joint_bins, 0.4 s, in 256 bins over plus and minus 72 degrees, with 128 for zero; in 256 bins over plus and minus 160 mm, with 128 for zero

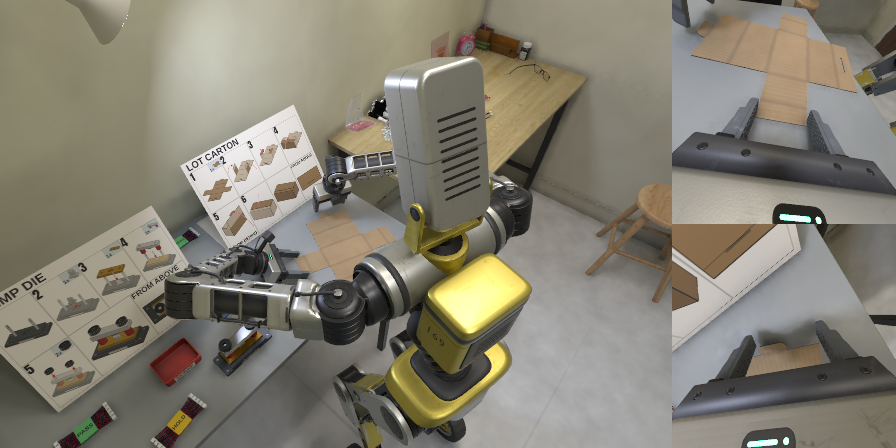R joints 75 19 -89 79 -122 78 73, 555 -77 29, 32 -6 -94, -17 -99 1, 84. L joints 86 48 -127 89 -11 46 -117, 406 125 15, -14 -84 -52, -99 17 0, 69. Torso joints 363. Base. Camera -273 435 991, 57 -37 -74, -56 -83 -1

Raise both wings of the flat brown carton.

127 120 135 94 155 137 96 196 128 128 128 128 128 128 128 129 128 128 128 128
